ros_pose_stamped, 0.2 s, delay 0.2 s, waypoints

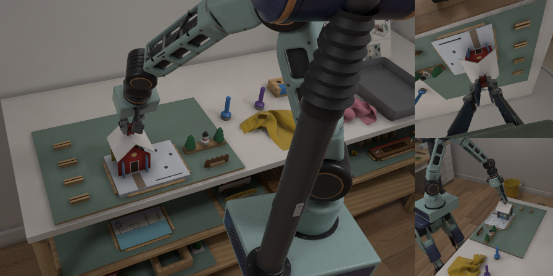R 397 341 171, 44 7 -89, -17 99 -1, 17. Base. Camera -451 427 884, 71 -26 -66, -27 -96 8
pose: {position: {x: 0.3973, y: 0.3409, z: 0.1712}, orientation: {x: -0.085, y: 0.970, z: 0.014, w: 0.229}}
gripper: {position: 0.0172}
base: {forward: 0.0000, left: 0.0000, turn_left: 0.000}

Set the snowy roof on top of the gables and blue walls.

pose: {position: {x: 0.3959, y: 0.3432, z: 0.1589}, orientation: {x: -0.091, y: 0.969, z: 0.017, w: 0.228}}
gripper: {position: 0.0110}
base: {forward: 0.0003, left: -0.0003, turn_left: 0.000}
